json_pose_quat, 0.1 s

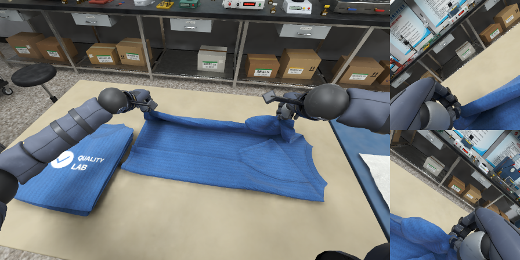R 493 -339 149, 14 -6 -99, 92 -37 15, 0, tips 18 51 119, 21 61 126, 4 53 124, -13 51 121, -28 53 109. L 661 115 83, 23 -7 -97, -94 26 -24, 0, tips 17 -50 120, 19 -62 126, 4 -55 124, -12 -51 122, -28 -53 110. Base. Head -7 49. Camera 128 -10 550, 66 -8 -75, -12 -99 0
{"right": {"position": [0.493, -0.339, 0.149], "rotation": [0.062, 0.825, 0.560, 0.041], "gripper": 0.000, "thumb": [0.018, 0.051, 0.119], "index": [0.021, 0.061, 0.126], "middle": [0.004, 0.053, 0.124], "ring": [-0.013, 0.051, 0.121], "little": [-0.028, 0.053, 0.109]}, "left": {"position": [0.661, 0.115, 0.083], "rotation": [0.071, -0.599, 0.792, -0.095], "gripper": 0.000, "thumb": [0.017, -0.050, 0.120], "index": [0.019, -0.062, 0.126], "middle": [0.004, -0.055, 0.124], "ring": [-0.012, -0.051, 0.122], "little": [-0.028, -0.053, 0.110]}, "base": [0.000, 0.000, 0.000], "head": [-0.121, 0.850]}

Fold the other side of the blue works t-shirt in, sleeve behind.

{"right": {"position": [0.479, -0.334, 0.138], "rotation": [0.065, 0.829, 0.553, 0.043], "thumb": [0.020, 0.075, 0.103], "index": [0.020, 0.034, 0.114], "middle": [0.005, 0.044, 0.120]}, "left": {"position": [0.655, 0.116, 0.079], "rotation": [0.080, -0.597, 0.791, -0.104], "thumb": [0.021, -0.077, 0.103], "index": [0.020, -0.035, 0.115], "middle": [0.005, -0.045, 0.120], "ring": [-0.012, -0.052, 0.122]}, "head": [-0.119, 0.850]}
